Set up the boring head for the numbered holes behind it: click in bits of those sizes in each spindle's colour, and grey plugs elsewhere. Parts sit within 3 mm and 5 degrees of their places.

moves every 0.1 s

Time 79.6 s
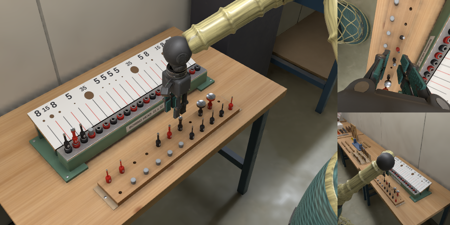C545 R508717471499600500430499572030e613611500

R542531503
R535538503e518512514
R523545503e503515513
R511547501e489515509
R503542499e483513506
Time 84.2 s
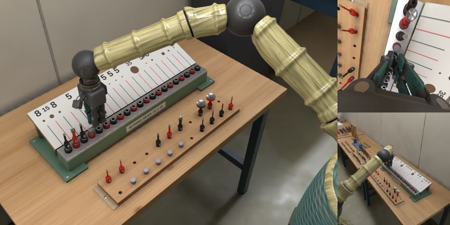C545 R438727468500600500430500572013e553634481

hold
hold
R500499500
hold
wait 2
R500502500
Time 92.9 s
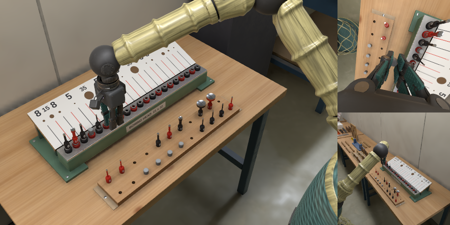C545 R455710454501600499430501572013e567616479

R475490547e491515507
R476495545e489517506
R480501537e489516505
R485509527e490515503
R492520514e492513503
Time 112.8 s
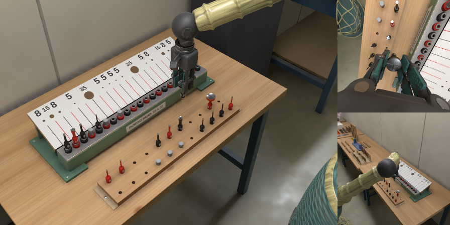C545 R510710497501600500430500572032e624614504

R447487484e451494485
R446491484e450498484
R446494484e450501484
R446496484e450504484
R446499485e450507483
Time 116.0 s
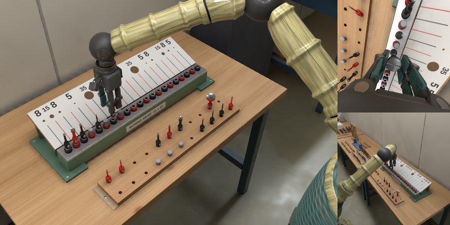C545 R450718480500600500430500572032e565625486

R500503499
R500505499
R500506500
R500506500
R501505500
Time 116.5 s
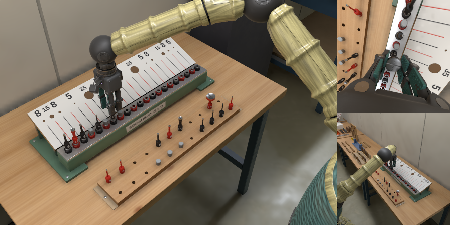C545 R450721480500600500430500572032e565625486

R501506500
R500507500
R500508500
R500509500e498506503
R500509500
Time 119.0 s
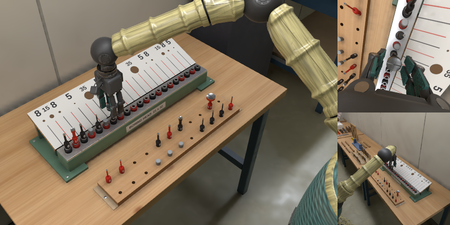C545 R450722480499600500430499572050e565626486

R499497500
R500488500500500499500
R501478500
R503472499
R512473500500500500480
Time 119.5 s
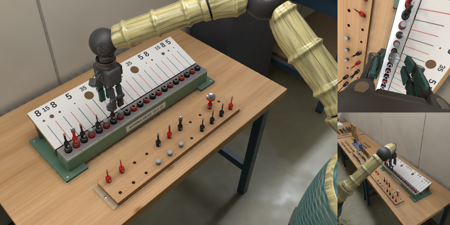C545 R451713480500600500430500572049e567623485

R528479501e528483509
R544486501e540482515
R553492501e547481516
R556498501e549484516
R556502501e549487516
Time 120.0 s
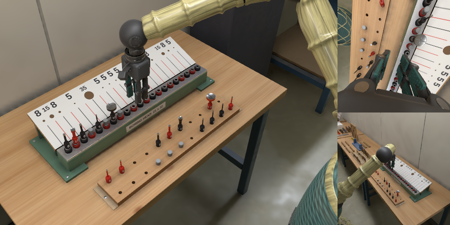C545 R476708480499600500430499572030e588613492

R556506501e548490515
R557508501e548493514
R556510501e547496513
R556512502e546499513
R555516502e546501512
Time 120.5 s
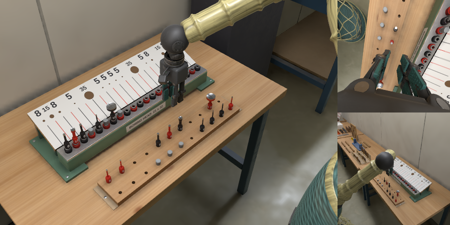C545 R507713482499600500431499572030e615609499

R554519501e544504512
R551523501e540507512
R546529501e533510511
R537537501e521512510
R521543500e501512509
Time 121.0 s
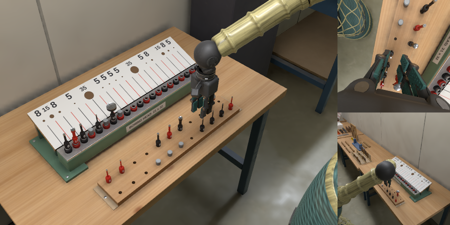C545 R531729482499600500431500572030e634614505

R508545500e486512509
R502542499e480511507
R500534499e482510505
R500523499
R500513500
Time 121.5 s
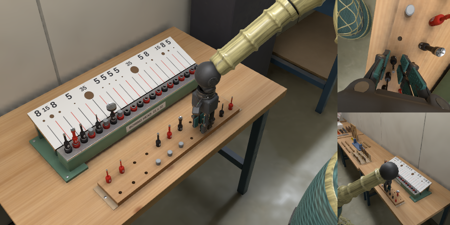C545 R532747482500600500431500572030e626619509

R500505500
hold
hold
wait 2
R500502499
R500505498
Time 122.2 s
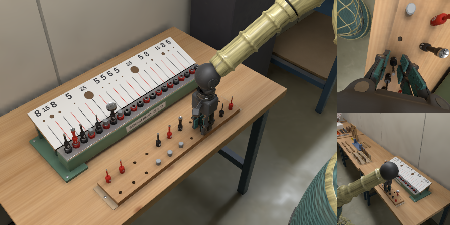C545 R532748482500600500431500572030e625620509

R500506499
R500504499
hold
hold
R499500500500500500470
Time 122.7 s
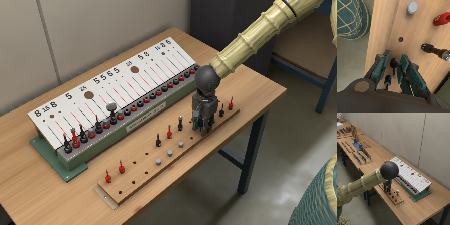C545 R532750482500600500431500572030e624620509

hold
hold
hold
R500498499
R500491499
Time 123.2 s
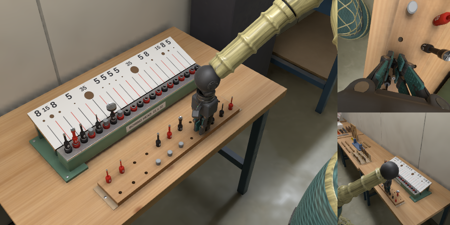C545 R531750482500600500431500572013e624620509

R500481500
R498466500e517491496
R494454500e518489494
R483451502e506488492
R470455503e491489491
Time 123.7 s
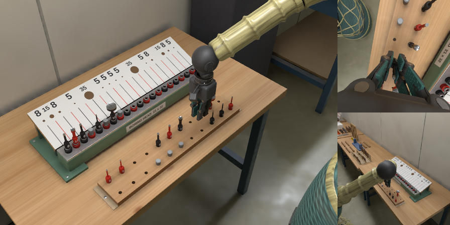C545 R526729483500600500431500572013e631615506

R458465505e476491490
R452473506e466494490
R448480506e460498491
R446485506e457501491
R445491507e455505491
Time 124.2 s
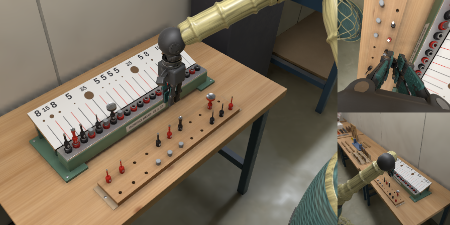C545 R499717486501600500430501572013e612612501

R445495507e454508491
R445499507e453511491
R445502507e452513490
R446508506e453517490
R451513506e456520490
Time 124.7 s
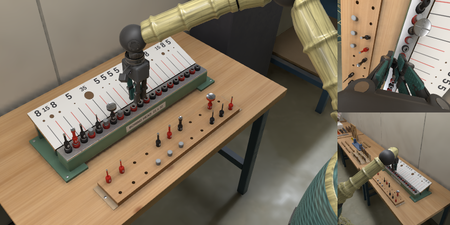C545 R470718489501600499430501572013e586619496

R464520505e466519494
R478523504e477516498
R491520502e488511500
R498514501e496506501
R501507500e499503501
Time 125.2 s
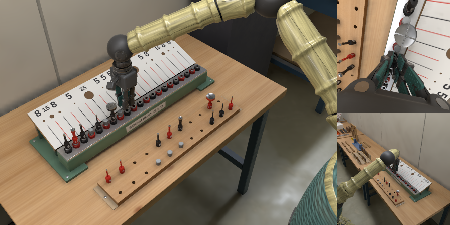C545 R461727491500600500430500572013e574627494

hold
hold
hold
R500501500
R499503500
R499505500
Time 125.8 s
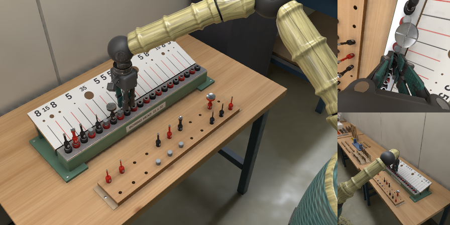C545 R461728491500600500430500572013e574627494

R500505499
R500505499
R500505500
R500506500
R500507500
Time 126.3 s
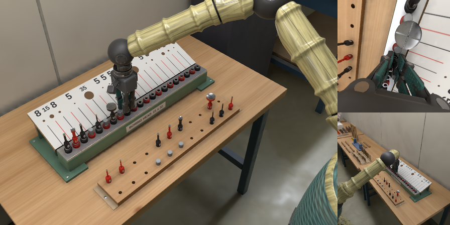C545 R461731491500600500430500572013e573628494

R500507500
R500507500
R500509500
R500510500
R500510500
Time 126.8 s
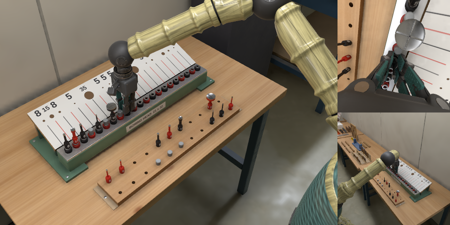C545 R461733491500600500430500572013e573629495

R500513500
R500515500
R500518500
R500520500
R499502501
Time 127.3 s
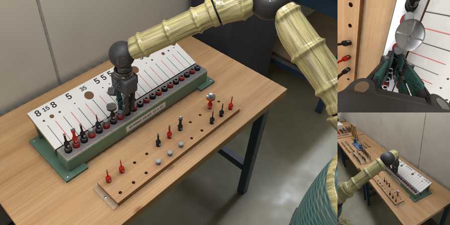C545 R461733491499600500430499572013e573629494

R499502500
hold
hold
hold
hold
R500500500
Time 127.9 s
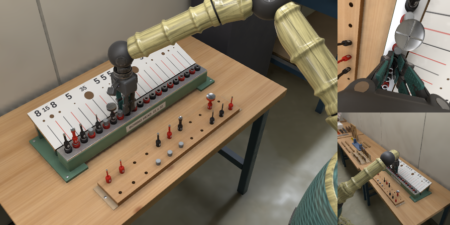C545 R461733491500600500430500572013e573628494

R500498500
hold
hold
R500498499500500500517
hold
hold
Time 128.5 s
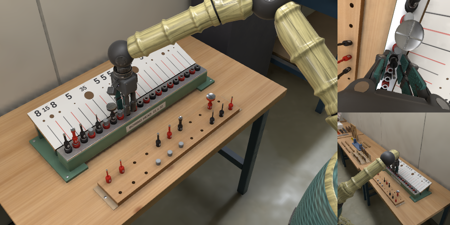C545 R461732491500600500430500572031e573628494

R500500500
R500496500
R500488500
R500474499
R500460499e509486496
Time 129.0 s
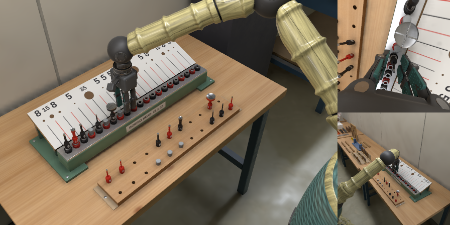C545 R461727491500600500430500572030e574626493

R500451496e510483494
R498450489e508481490
R496458477e502481486
R493470462e496483482
R492483451e490485479
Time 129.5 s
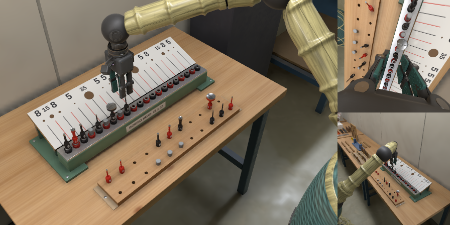C545 R460704481500600500430500572030e577616487

R491495447e487489478
R491504446e484492479
R491511446e482495479
R491515448e480497479
R492520449e479500479
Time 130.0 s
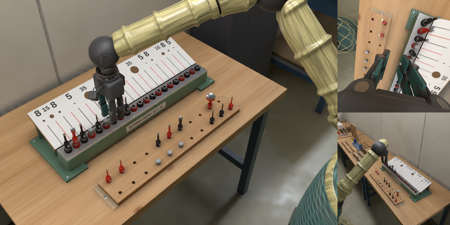C545 R455707453500600500431500572030e568612475

R492524451e478502480
R492528453e477505480
R492532457e477508481
R494538462e476512483
R496543473e478515488
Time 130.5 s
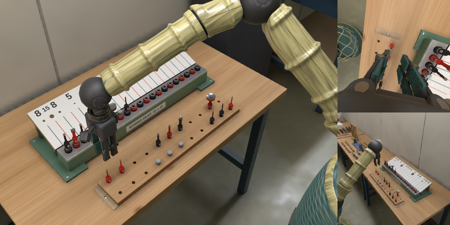C545 R451723428500600500430500572030e555615464

R498547486e480518495
R499547495e483519499
R500541499e486517501
R500531500e490514501
R500520500
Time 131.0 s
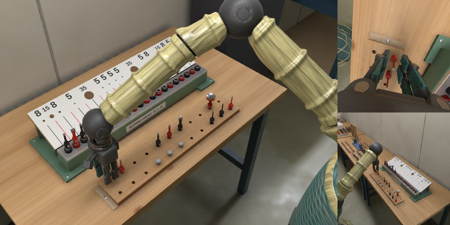C545 R450746425500600500431500572030e546624462

R500510500
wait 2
R501500500
hold
R500500500
hold
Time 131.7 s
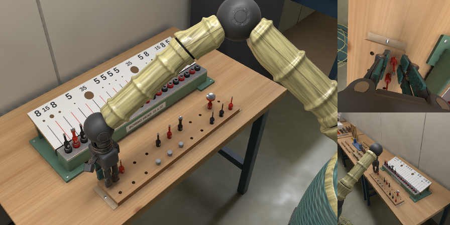C545 R450748425500600500430500572030e545625462

R500501500
R500504500
R500506500
R500505500
hold
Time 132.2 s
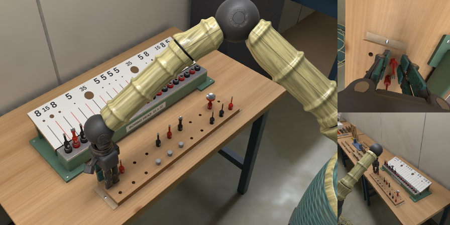C545 R450750425500600500430500572030e544626462

hold
R500500500500500500470
hold
hold
hold
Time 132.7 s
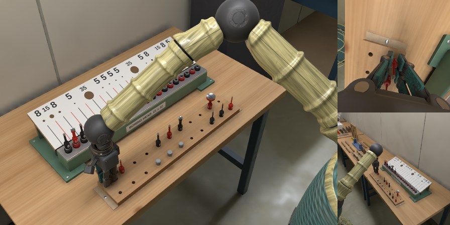C545 R450750425500600500430500572013e544626462

R500498500
R500491499
R501481500
R502468503
R502458508e518483506
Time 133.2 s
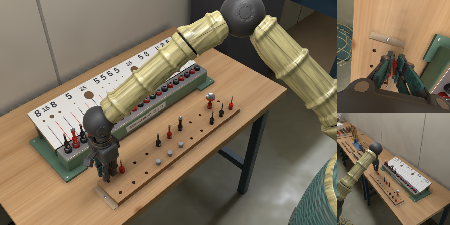C545 R451740426500600500430500572013e547622462

R505455520e523484514
R508460534e526486520
R510466543e527489523
R511471547e527493524
R511475549e526496523
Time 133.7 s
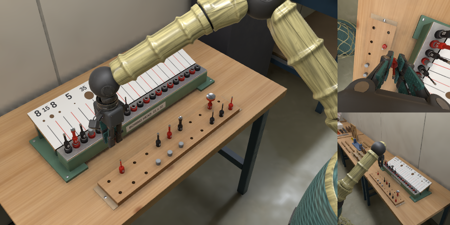C545 R456721446500600499430500572013e561615473

R511478551e525498523
R512480552e525499522
R512482552e524500521
R512484553e522502521
R512487553e521504520
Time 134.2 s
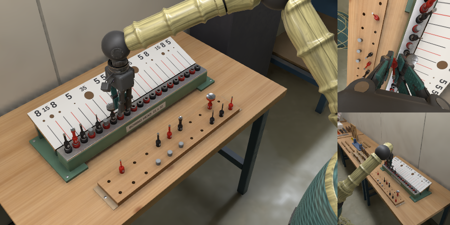C545 R462711475500600499430500572013e575615485

R512490552e519506519
R511493549e517506517
R510498539e512506514
R507505529e507507510
R503517515e501508507
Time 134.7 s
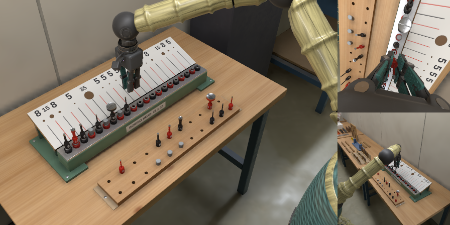C545 R467711496500600499430501572013e583619494

R501528504501500500500e496510505
R500534499e493511504
R500534499e492513505
R500526500
R500516500
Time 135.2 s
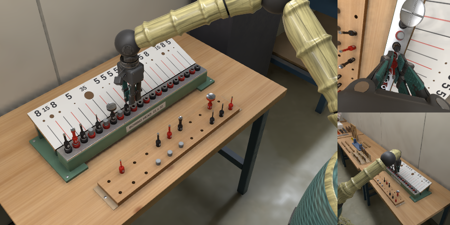C545 R467727497500600500430500572013e580625496

R500507499
hold
hold
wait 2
R500501499
R500503499
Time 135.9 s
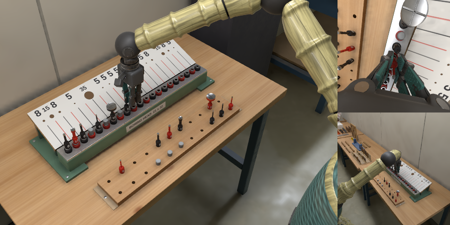C545 R467728496500600500430500572013e579626497

R500505500
R500505500
R500505499
R500506499
R500506500
